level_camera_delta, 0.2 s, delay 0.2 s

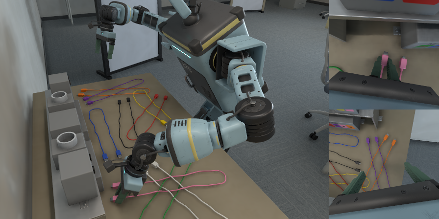R -326 472 1308, -21 96 -20, -69 0 72, 110. L -146 665 541, -44 90 -7, -18 -1 98, 16. Base. Camera 680, 0 53 85, 100 0 0

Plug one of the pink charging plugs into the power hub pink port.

R500500500 L500479503500500500491 B500500500
